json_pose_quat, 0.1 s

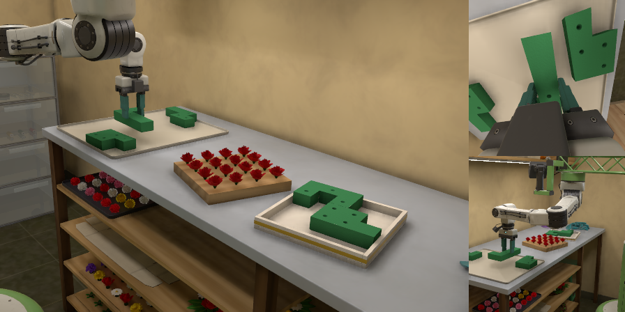R 578 295 85, 0 0 -100, -100 5 0, 45. Base. Camera -220 -1026 484, 65 68 -33, 73 -68 4
{"arm": {"position": [0.578, 0.295, 0.085], "rotation": [0.001, 0.690, -0.724, 0.000], "gripper": 0.045}, "base": [0.000, 0.000, 0.000]}

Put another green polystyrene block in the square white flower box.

{"arm": {"position": [0.605, 0.270, 0.109], "rotation": [0.001, 0.693, -0.721, -0.001], "gripper": 0.041}}
